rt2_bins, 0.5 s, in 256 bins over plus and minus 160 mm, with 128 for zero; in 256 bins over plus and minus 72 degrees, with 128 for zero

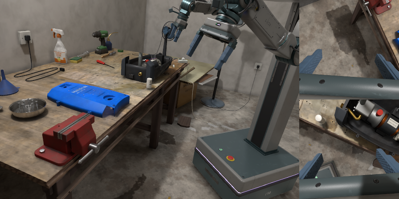R 399 -461 893, 27 -14 -95, -27 -96 6, 110. L 670 238 938, 44 0 -90, 23 -97 11, 110. Camera 1094 790 1087, -37 -83 -41, -92 38 8

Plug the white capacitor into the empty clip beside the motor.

0 168 166 79 119 98 96 0 128 128 128 128 128 128 0
